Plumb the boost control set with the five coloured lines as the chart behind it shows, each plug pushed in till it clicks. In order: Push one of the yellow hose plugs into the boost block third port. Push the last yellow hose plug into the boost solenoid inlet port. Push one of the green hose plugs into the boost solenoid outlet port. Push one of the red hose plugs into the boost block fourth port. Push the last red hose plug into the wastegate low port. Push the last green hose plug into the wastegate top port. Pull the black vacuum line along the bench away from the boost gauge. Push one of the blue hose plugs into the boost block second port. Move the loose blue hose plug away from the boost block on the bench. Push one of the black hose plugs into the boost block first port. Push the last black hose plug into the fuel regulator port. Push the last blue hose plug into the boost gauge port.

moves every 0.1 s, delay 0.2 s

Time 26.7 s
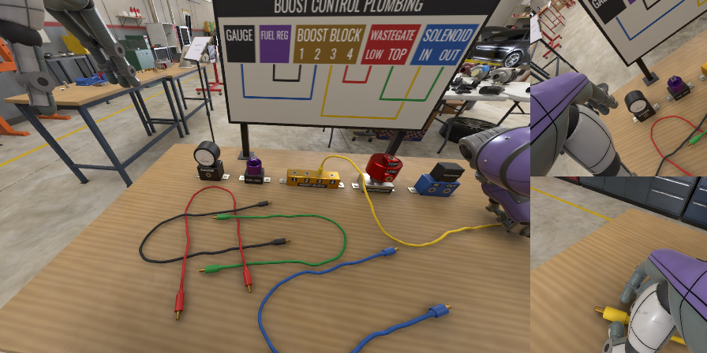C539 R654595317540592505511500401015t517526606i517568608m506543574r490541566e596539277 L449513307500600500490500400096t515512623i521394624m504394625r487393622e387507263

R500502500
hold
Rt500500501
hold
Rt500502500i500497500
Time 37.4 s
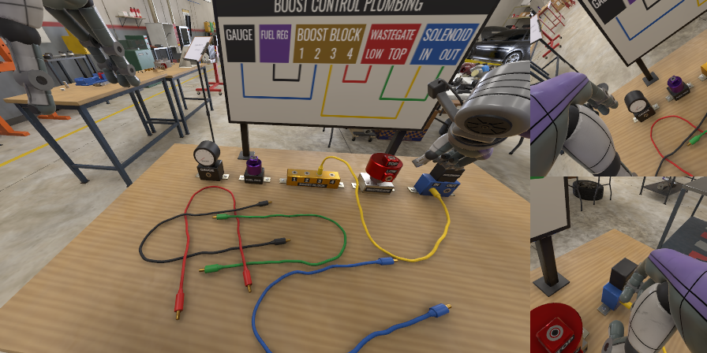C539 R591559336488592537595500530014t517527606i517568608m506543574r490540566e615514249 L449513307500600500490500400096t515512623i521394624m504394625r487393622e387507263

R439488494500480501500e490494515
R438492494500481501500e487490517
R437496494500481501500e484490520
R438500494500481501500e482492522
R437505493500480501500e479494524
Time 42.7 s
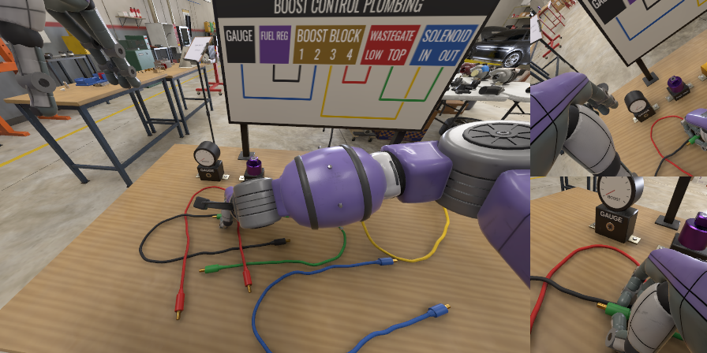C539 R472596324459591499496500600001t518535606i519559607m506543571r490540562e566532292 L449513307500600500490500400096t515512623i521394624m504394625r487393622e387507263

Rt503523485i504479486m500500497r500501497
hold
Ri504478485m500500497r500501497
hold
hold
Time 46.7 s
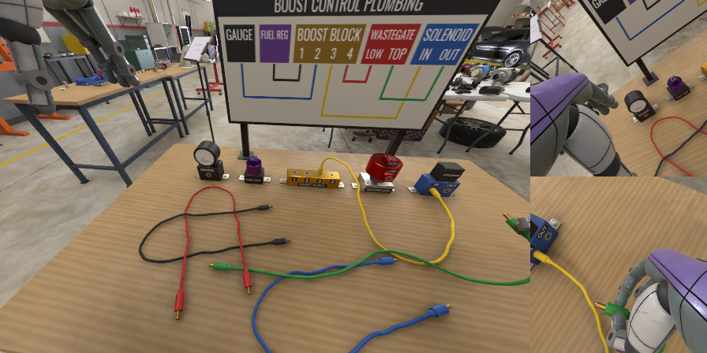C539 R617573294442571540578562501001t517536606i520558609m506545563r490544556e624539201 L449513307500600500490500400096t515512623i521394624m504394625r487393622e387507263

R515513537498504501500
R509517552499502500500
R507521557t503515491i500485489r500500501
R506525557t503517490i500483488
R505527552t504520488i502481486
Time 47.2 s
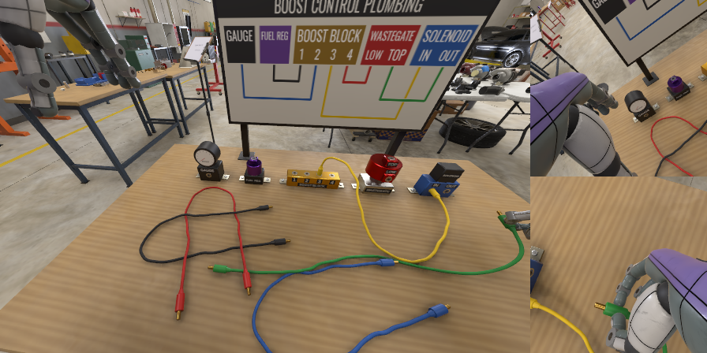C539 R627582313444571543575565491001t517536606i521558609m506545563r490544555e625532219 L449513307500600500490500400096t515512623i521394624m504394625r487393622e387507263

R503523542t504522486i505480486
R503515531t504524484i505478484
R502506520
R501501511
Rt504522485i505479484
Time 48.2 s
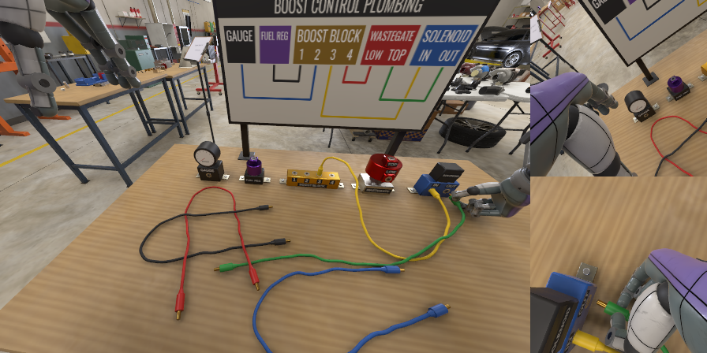C539 R629592333444571543576565492001t518536607i518558608m506546561r490544554e621530241 L449513307500600500490500400096t515512623i521394624m504394625r487393622e387507263

hold
hold
hold
hold
hold
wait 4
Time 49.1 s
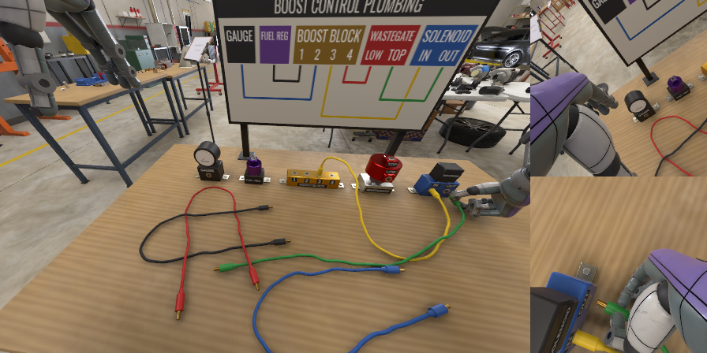C539 R629592333444571543576565492001t519536606i518558608m506545562r490544555e621530241 L449513307500600500490500400096t515512623i521394624m504394625r487393622e387507263

hold
hold
hold
hold
hold
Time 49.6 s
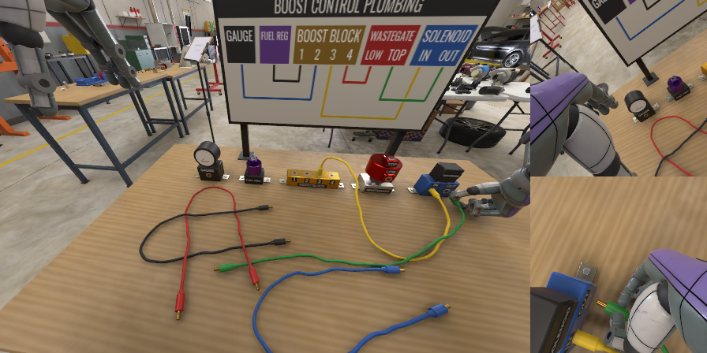C539 R629592333444571543576565492001t519536606i518558608m506545562r490544555e621530241 L449513307500600500490500400096t515512623i521394624m504394625r487393622e387507263

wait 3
R500499503499496500500
R500498506498493500500
R500498507
R500499505
R500500503
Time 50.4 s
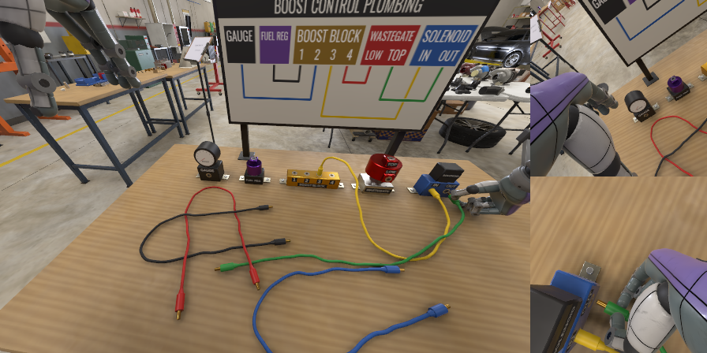C539 R629591335442572538576564495001t519535607i518558608m506545562r490544555e620529245 L449513307500600500490500400096t515512623i521394624m504394625r487393622e387507263

R501499502
hold
R500499502t500511494
Rt500514492i503486491m500500501
Rt501516491i504484490
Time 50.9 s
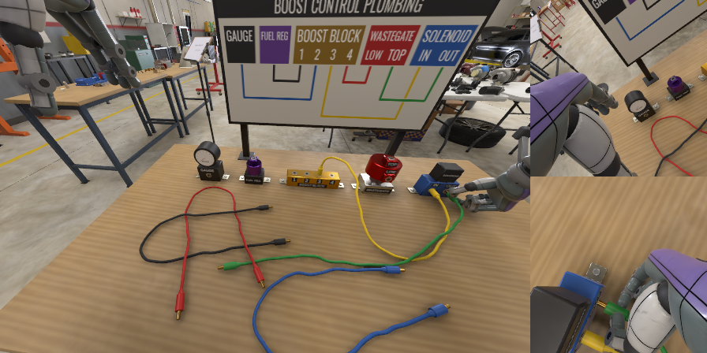C539 R629591336442572538576564495001t519535607i518558608m506545562r490544555e620529246 L449513307500600500490500400096t515512623i521394624m504394625r487393622e387507263

R500500501t502518489i504482488
Rt502520487i504480486
Rt503523485i505479484
Rt503523484i505478483
hold
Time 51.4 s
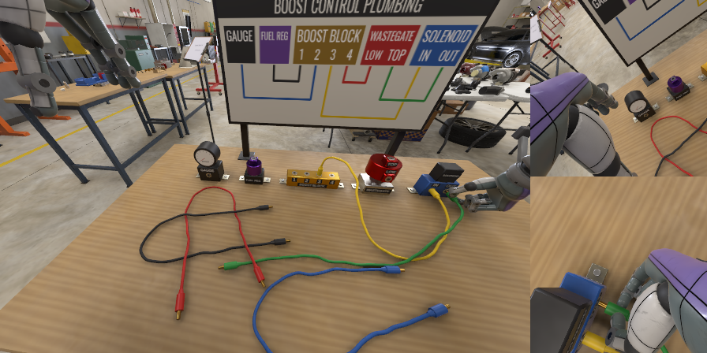C539 R629591336442572538576564495001t518536607i519558608m506545563r490544555e619530246 L449513307500600500490500400096t515512623i521394624m504394625r487393622e387507263

hold
hold
R500499501499499500500
hold
R500499503499499500500
R499499506
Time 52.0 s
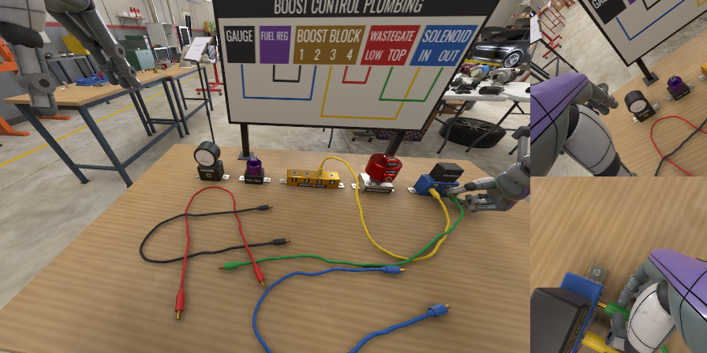C539 R629591336442572537576565495001t518536607i518558608m506545563r490544555e619529247 L449513307500600500490500400096t515512623i521394624m504394625r487393622e387507263

R499499507
R499498508
R499498509
R499498510
R499498511
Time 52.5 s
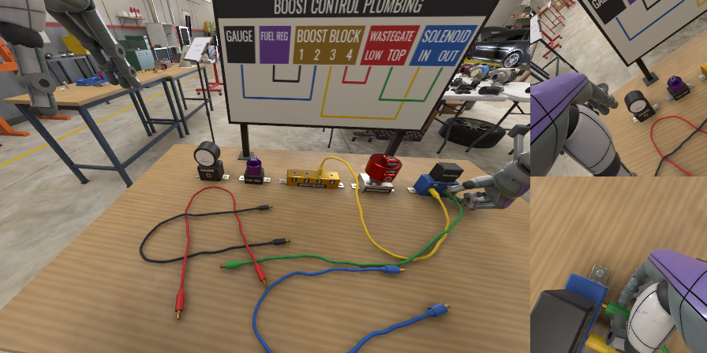C539 R629591338441572536576565494000t517536606i518558608m506545563r490544555e618530250 L449513308500600500490500400096t515512623i521394624m504394625r487393622e387507263

R499498512
R499498512
hold
hold
hold
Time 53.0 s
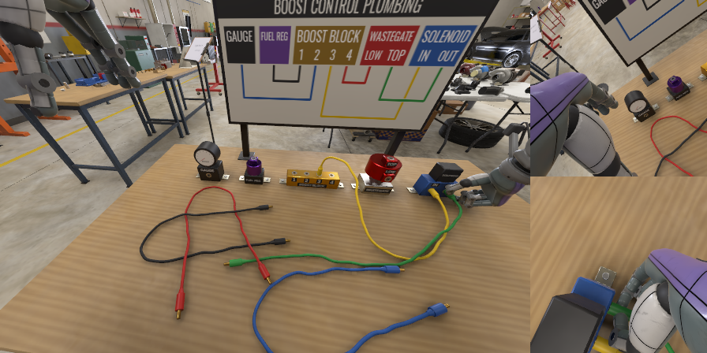C539 R629591340441573536576565494000t515537606i518559608m506545563r490544555e617530252 L449513308500600500490500400096t515512623i521394624m504394625r487393622e387507263

hold
hold
R498498504t503514492i503485491
R498499501t501503499i501497499
R497499501t500499500i500501500
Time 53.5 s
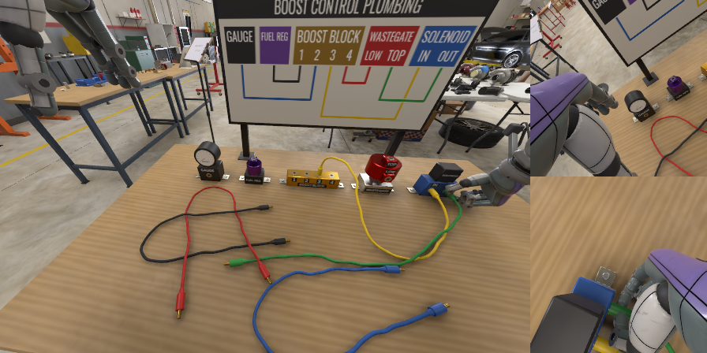C539 R629591340442573536576564494000t515537606i518559608m506545563r490544555e617530252 L449513308500600500490500400096t515512623i521394624m504394625r487393622e387507263

Rt499498500i499501500
R499499501t500497500i500501500
R500498500t500497500i500501499
R502496499t500493500i499506499m500499503r500499503
R504492497t501493501i499507499m500499507r500499505
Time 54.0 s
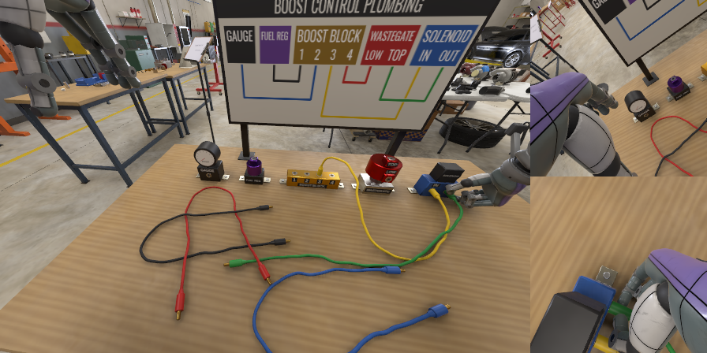C539 R629591339441572537576564495004t515534606i518562609m506545563r490544555e617530250 L449513307500600500490500400096t515512623i521394624m504394625r487393622e387507263

R506487493499502500500i499506499m500498507r500499505
R504481489498505499500t502497500i500501499m500500506r500499505
R492475482496511498500t501499500i500499500m500500505r500499505
R477471477494517498500r500498504
R463470473491522497500r500498503
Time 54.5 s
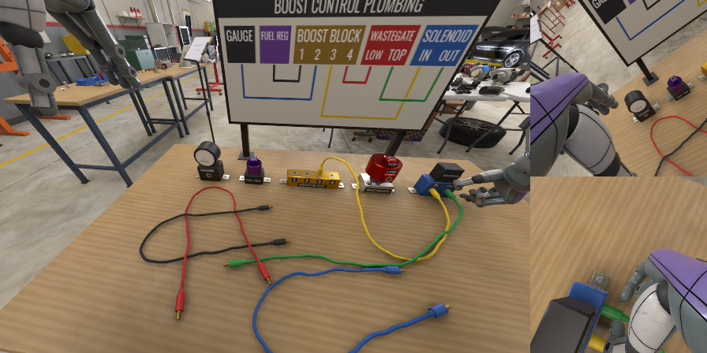C539 R631584336444573538576564490014t517527606i517569607m506543571r490542562e620526245 L449513307500600500490500400096t515512623i521394624m504394625r487393622e387507263

R454472472490525497500e501484490
R446474471490527496500r500500501
R442477471489528496500
R440480472489527497500
R439485474489526497500
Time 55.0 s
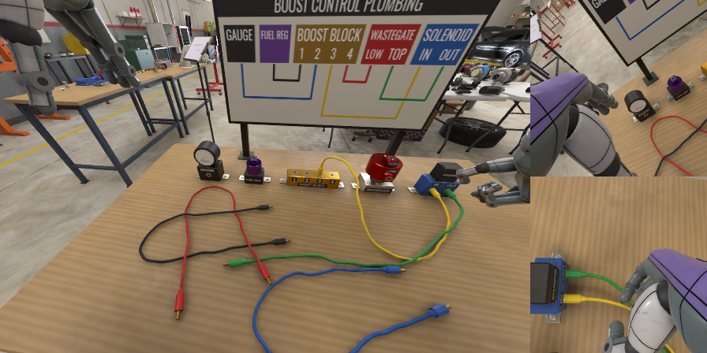C539 R609568321468583547566554448014t517527606i517568608m506543574r490540566e620518240 L449513307500600500490500400096t515512623i521394624m504394625r487393622e387507263

R439489476489525497500e482478529
R440492479490524497500e478476531
R441494481490524498500
R442497482490523498500
R440501482490524497500
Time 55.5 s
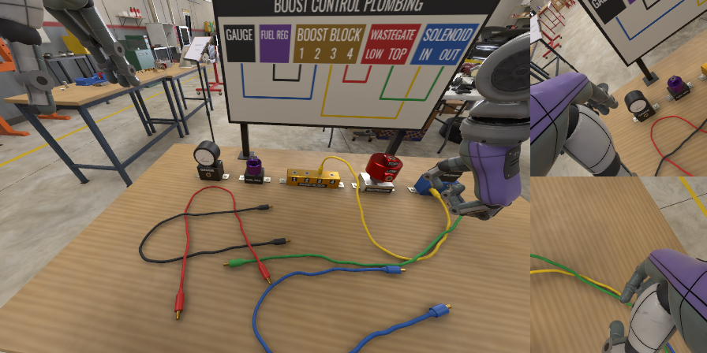C539 R578562308495591541536539415014t517527606i517568608m506543574r490540566e611508254 L449513307500600500490500400096t515512623i521394624m504394625r487393622e387507263

R438504483490525497500e465487535
R436507485490526498500e461488534
R434510486490527498500e458493534
R434514488489527497500e457500533
R437516490489527497500e458506530
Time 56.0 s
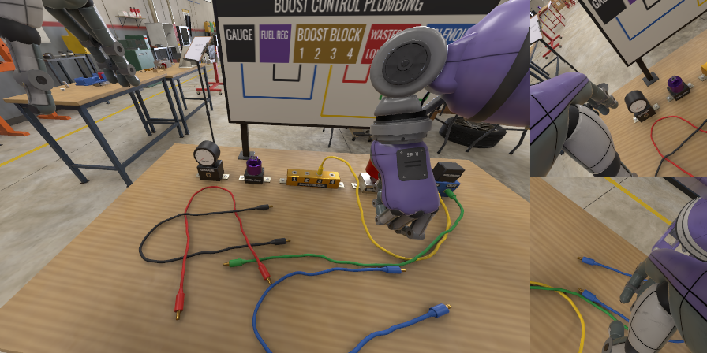C539 R547563299516596522495523403014t517527606i517568608m506543574r490540566e591501273 L449513307500600500490500400096t515512623i521394624m504394625r487393622e387507263

R439521492489528497500e460511527
R443523495490528498500
R447527498490528498500
R450530501490528497500
R457532503491526497500
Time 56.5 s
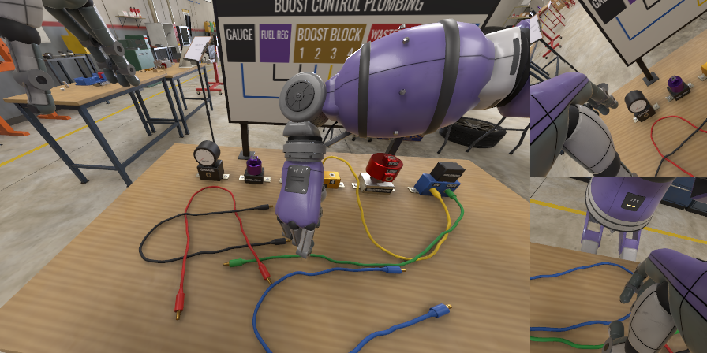C539 R515573294527596492448507415014t517527606i517568608m506543574r490540566e571507287 L449513307500600500490500400096t515512623i521394624m504394625r487393622e387507263

R463531505492524498500
R473525504494519499500
R483518503496513499500
R492510502
hold
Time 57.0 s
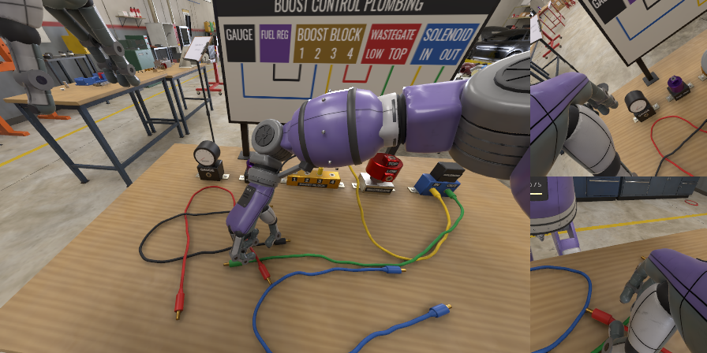C539 R496587294524591467419501442014t517527606i517568608m506543574r490540566e561519292 L449513307500600500490500400096t515512623i521394624m504394625r487393622e387507263

hold
hold
R503503495500501501500t500503500i500497500
R507507489t501506498i501494498m500500499r500500499
R509512486t500502500i500498500m500500501r501500500
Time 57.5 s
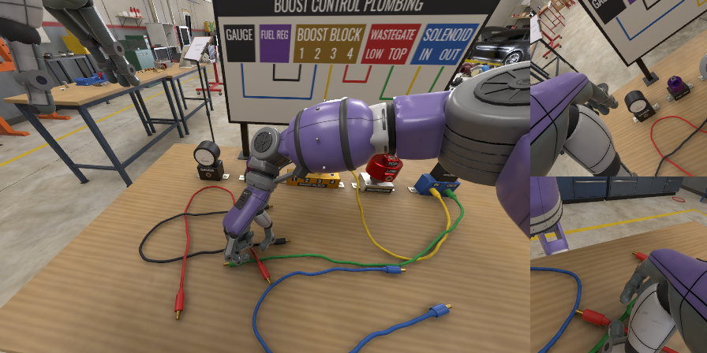C539 R496589294522591466417500445013t517527606i517567608m506543574r490540566e562519292 L449513307500600500490500400096t515512623i521394624m504394625r487393622e387507263

R509514487501501500500t501502499i501496499m500501500r500500499
R505513492t501509497i502490496m500500498r500500498
R503510496500500500500t500500501i500499500m500500501r499500500
R501507499t500504499i500496499m500500499r500500499
Rt500497501i499504502m500500502r500500502
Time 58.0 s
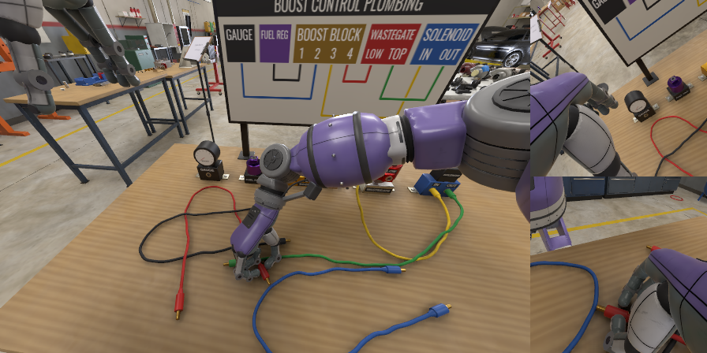C539 R499595289521592466416500446003t518534605i519559606m506543573r490540564e566521291 L449513307500600500490500400096t515512623i521394624m504394625r487393622e387507263

R499505500t500497501
Ri499504502r500500503
Rr500501503
hold
Ri500499499
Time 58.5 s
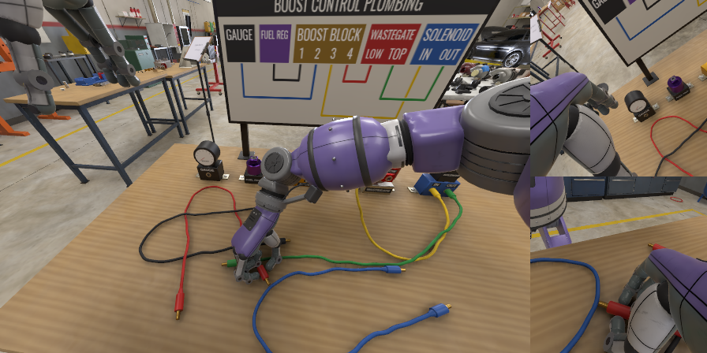C539 R499596289521592466416499446007t518531606i518564608m506543574r490539566e566522292 L449513307500600500490500400096t515512623i521394624m504394625r487393622e387507263

Rr500502502
hold
hold
Rm500501500
Rt499498500
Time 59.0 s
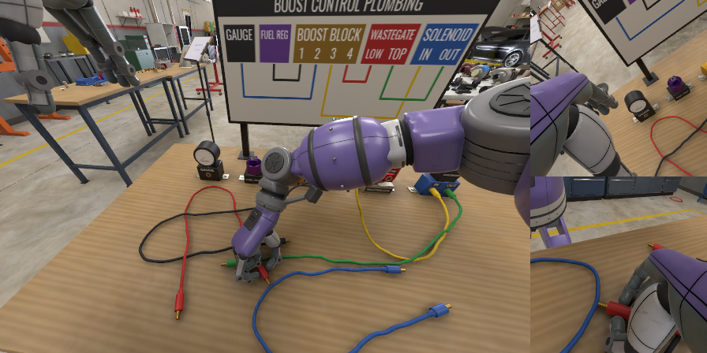C539 R499596289521592466416499446007t518531606i518563607m506543574r490540566e566522291 L449513307500600500490500400096t515512623i521394624m504394625r487393622e387507263

hold
hold
Rt500503501i500496501r500501500
R499501500m500499500r501500500
R499500500t501504500i501495500r501500500
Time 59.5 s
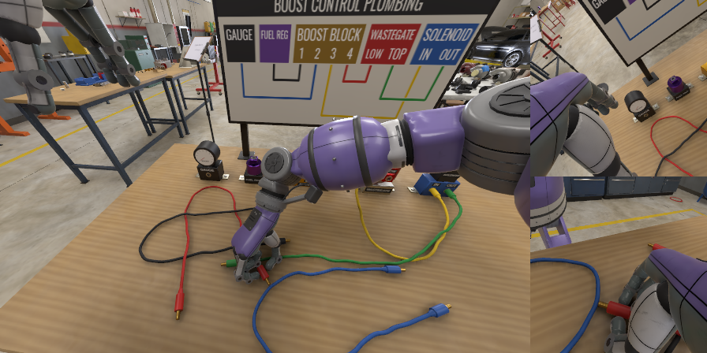C539 R499596289521592466416499446007t517531606i518562608m506544574r490540566e566522292 L449513307500600500490500400096t515512623i521394624m504394625r487393622e387507263

Ri501494499r500499500
Rt501503497i501494497
R500501500t502513492i503486491m500500497r500501498
Rt503522486i505480485r500500497
Rt503523486i505479485m500500497r500500497
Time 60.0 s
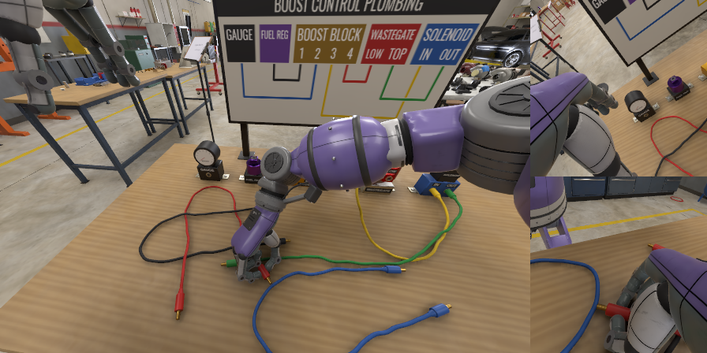C539 R499596289521592466416500446002t518534606i518557607m506543573r490540565e566521292 L449513307500600500490500400096t515512623i521394624m504394625r487393622e387507263

Rm500500497r500500497
Rm500500497r500500497
Rt503523486i505479485m500500497r500500497
Ri505478485m500500497r500500497
Rt502521487i504480486m500500497
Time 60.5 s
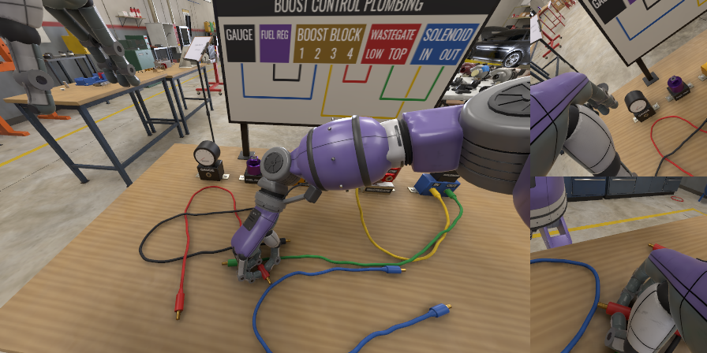C539 R499596289522592466416500446000t518535605i518557607m507543568r490540561e566521292 L449513307500600500490500400096t515512623i521394624m504394625r487393622e387507263

Rt502517491i504483490m500500497r500501497
Rm500500497
Rm500501498r500501498
Rr500501499
hold
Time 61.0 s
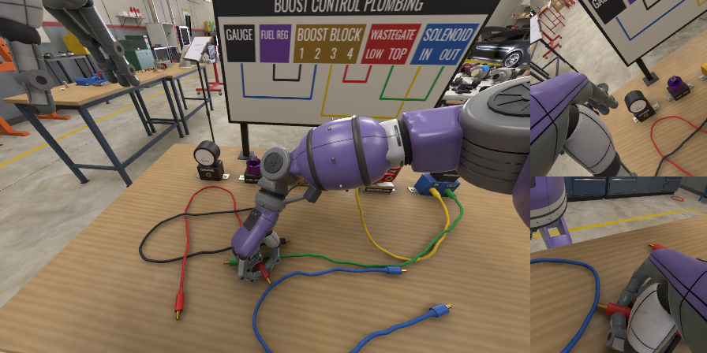C539 R499596289522592466416500446000t518535606i518557608m507544564r490541557e566521292 L449513307500600500490500400096t515512623i521394624m504394625r487393622e387507263

R500498500
R501493500m500501499r500501499
R506484499503501501500t501515492i503484491
R514475498507501503500t501511494i503488493m500501499r500501499
R526467496511502505500e539468478
R537463495515503507500i502488493e553464465
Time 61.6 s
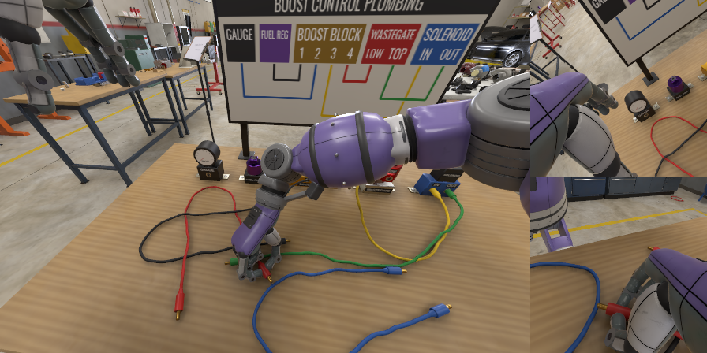C539 R501591288520593469416501446001t518535606i519557608m507545563r490543556e571516289 L449513307500600500490500400096t515512623i521394624m504394625r487393622e387507263

R544461494518503508500t501513493i503487492e562471454
R546461493519503508500t501515492i503485491e565489447
R548463494520503509500t502518490i504483489e567508440
R550466495520503509500t502520488i504481487e562524436
R552472498520503508500t503522486i504479485e552534435
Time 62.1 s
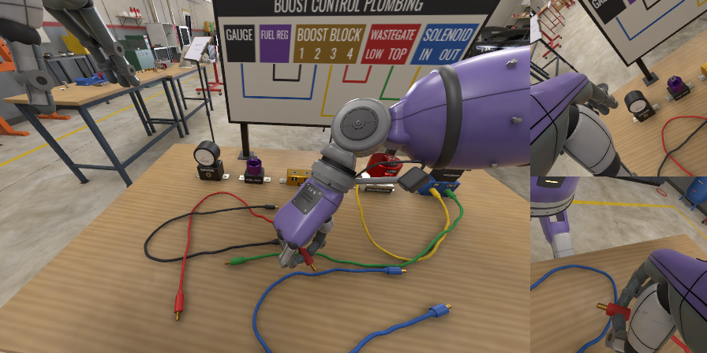C539 R524570287504600503412505453002t517535606i519557608m507545562r490543555e604507263 L449513307500600500490500400096t515512623i521394624m504394625r487393622e387507263

R555477501520504508500t504524485i505478484e541534431
R557480503520504508500e531535430
R558482505520504508500e521535432
R554486512521504508500t504524484
R547490522521503508500
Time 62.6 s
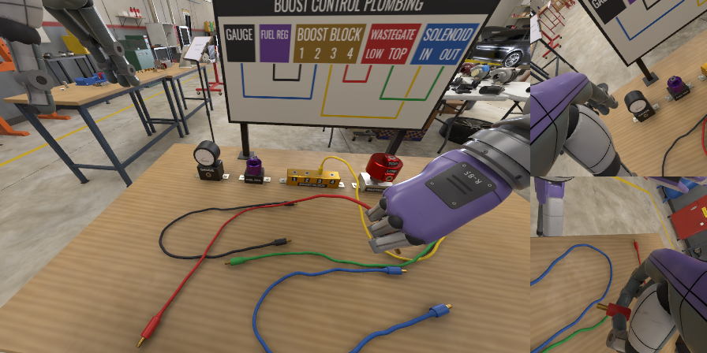C539 R550558288490592537409507460001t517535606i519557608m507545562r490543555e624525226 L449513307500600500490500400096t515512623i521394624m504394625r487393622e387507263

R538497535521503509500
R527504547521504509500
R516511552521504509500
R508517555522504509500
R501523554522504509500
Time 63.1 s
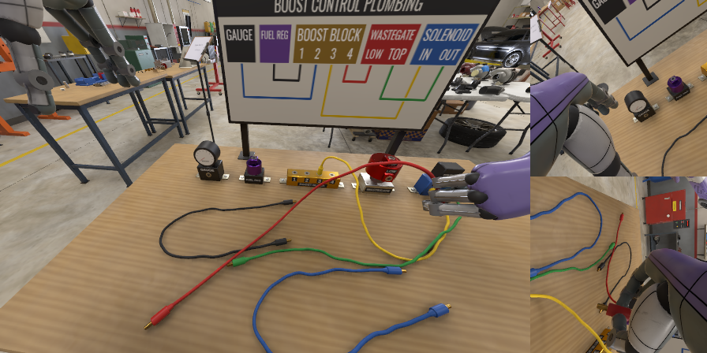C539 R570555306480568570405505469001t517535606i519557608m507545562r490543555e625531216 L449513307500600500490500400096t515512623i521394624m504394625r487393622e387507263

R494529551521504509500
R489531545517504507500
R487529537512503504500
R484525532507502502500
R482519528503501501500e492506533
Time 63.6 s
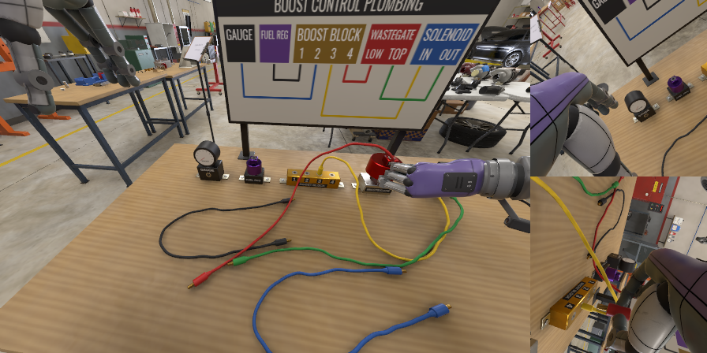C539 R568566333477537590403500475001t517535606i519557608m507545562r490543555e624534230 L449513307500600500490500400096t515512623i521394624m504394625r487393622e387507263

R479515528e490504534
R479509528
R480506526t503521487i504480487
R480505524t503516491i503484490m500500499r500501499
R484505521t502512494i502488494
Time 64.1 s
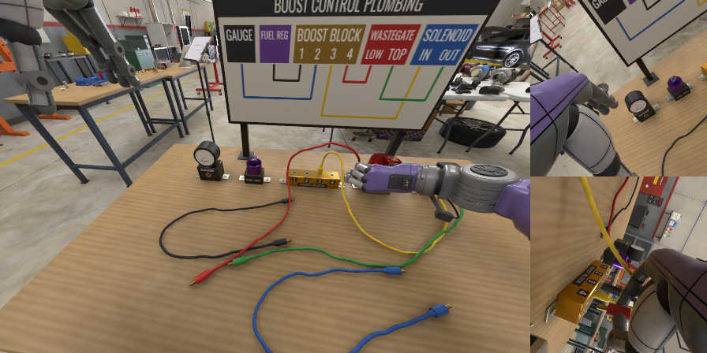C539 R559575349478532592403500476001t517535606i519557608m507545562r490543555e619537248 L449513307500600500490500400096t515512623i521394624m504394625r487393622e387507263

R487504517i502488493
R490503513
R493503508
R497502505m500500501r500499501
hold
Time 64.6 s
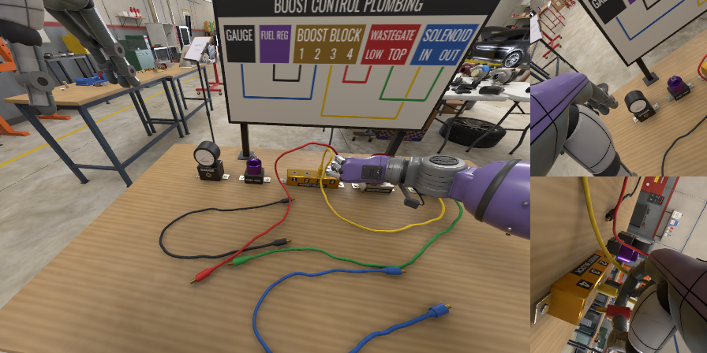C539 R551577358478532592403500476001t516535607i522556608m507545561r490544555e614539257 L449513307500600500490500400096t515512623i521394624m504394625r487393622e387507263

hold
hold
R499500500499501503500
R498501500497501506500
R498501500497500507500
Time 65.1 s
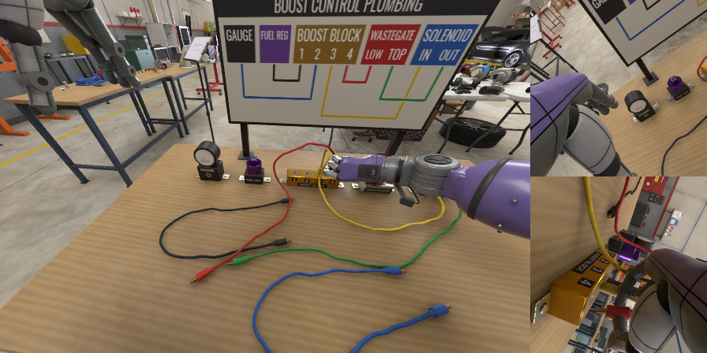C539 R551577359478532592403499477001t516535607i522556608m507545562r490543556e614540257 L449513307500600500490500400096t515512623i521394624m504394625r487393622e387507263

R498501501497500506500
R499501501497500506500
R498501501497500506500
R499501500498500504500
hold
